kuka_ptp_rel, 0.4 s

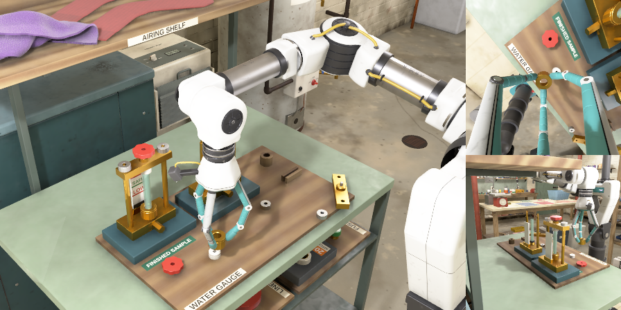R joints 108 -4 -96 83 -75 85 -31, 401 214 106, 0 1 -100, 45 -89 0, 30, tips 0 -21 199, 19 11 199, -18 11 199. Torso joints 336. Base. Camera -220 805 889, 58 -59 -56, -70 -71 2

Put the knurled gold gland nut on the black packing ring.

PTP_REL {A1 1.05, A2 9.74, A3 3.57, A4 1.67, A5 0.03, A6 5.45, A7 -28.02}
GRIP(15.4)
